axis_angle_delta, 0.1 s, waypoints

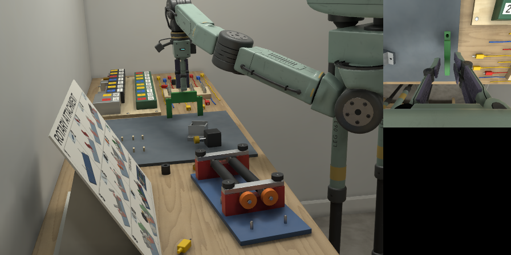R 233 -658 122, 0 0 -100, -57 -82 0, 30. Base. Camera 1323 672 483, -62 -73 -29, -76 65 -5

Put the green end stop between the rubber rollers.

position: -0.1 0.0 -0.5; rotation: -0.56 -0.19 -0.81 0.3
base: 0.0 0.0 0.0
